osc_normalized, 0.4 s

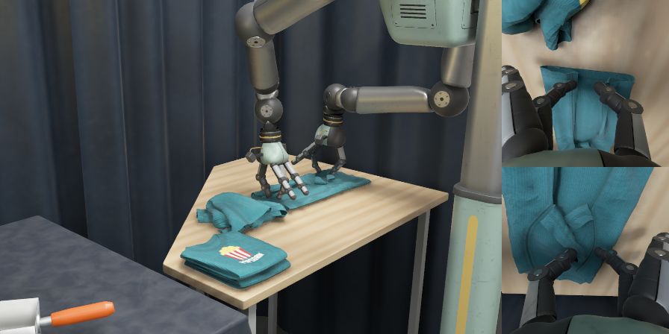R 480 -219 788, 9 3 -100, 96 25 10, 25, tips 0 -22 145, 23 99 132, 0 21 147, -23 102 130. L 473 48 782, -12 2 -99, 99 -11 -12, 25, tips 0 22 145, 23 -99 133, 0 -21 147, -23 -102 130. Base. Camera -560 1345 1353, 63 -73 -29, -76 -66 1

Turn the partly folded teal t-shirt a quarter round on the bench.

[0.013, -0.050, 0.087, 0.007, -0.040, -0.147, 0.62, 0.000, 0.000, 0.000, 0.000, -0.001, 0.004, 0.000, 0.000, 0.000, 0.000, 0.000, 0.000, 0.006, -0.020, 0.080, 0.006, 0.016, 0.001, 0.62, 0.000, 0.000, 0.000, 0.000, 0.000, 0.000, 0.000, 0.000, 0.000, 0.000, 0.000, 0.000, 0.000, 0.000, 0.000]
